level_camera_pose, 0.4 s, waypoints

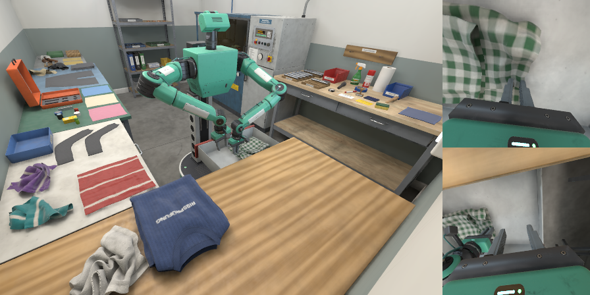R 26 686 984, 12 98 13, -80 17 -57, 46. L 125 850 1153, 0 100 0, -82 0 -58, 15. Base. Camera 1555, 2 58 82, 100 -3 0
R507672496512598513420517443046 L531712538500600500418500442015 B500500500

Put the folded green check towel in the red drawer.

L533713539500600500418500442005
